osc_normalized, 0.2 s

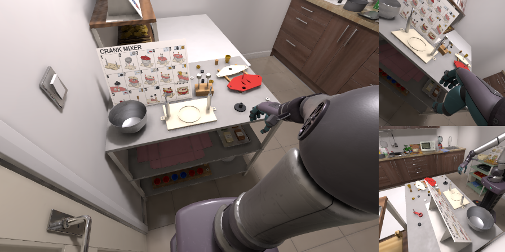R 392 -171 128, 5 1 -100, 96 26 5, 50, tips 15 15 124, 21 79 126, 4 80 125, -12 80 122, -27 81 110. Base. Camera 16 145 633, 62 -7 -78, -11 -99 0

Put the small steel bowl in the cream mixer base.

[0.079, 0.281, -0.009, 0.024, -0.068, 0.162, 0.04, 0.003, 0.016, -0.006, 0.000, 0.004, -0.003, 0.000, 0.017, -0.003, 0.000, 0.000, 0.000, 0.000, 0.000, 0.000, 0.000, 0.000, 0.000]
